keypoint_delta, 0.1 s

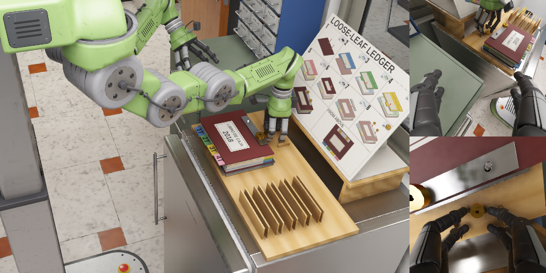R 264 982 1179, 0 100 0, -3 0 100, 35, tips 19 -25 147, 18 25 147, -18 25 147, -18 -25 146. L 30 895 1387, 56 69 -46, -54 -12 -83, 126, tips 18 74 147, 18 -74 147, -18 -74 147, -18 74 147. Base. Camera 1015, 3 65 76, 100 -5 0

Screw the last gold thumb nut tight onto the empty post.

R499501499500499506501499497t500503500i500497500m500497500r500502500 L500500500500500500500500500 B500500500
